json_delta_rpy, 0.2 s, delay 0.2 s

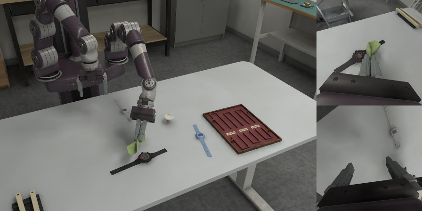R 409 -70 167, 0 0 -100, 34 94 0, 94. L 687 7 78, 55 -52 -66, -68 -73 1, 6. Base. Camera 1540 -401 869, -72 42 -56, 50 87 1

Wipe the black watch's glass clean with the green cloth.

{"right": {"position": {"x": -0.3, "y": 0.1, "z": 0.2}}, "left": {"position": {"x": 14.7, "y": 2.0, "z": -15.7}, "grip": 0.08}}
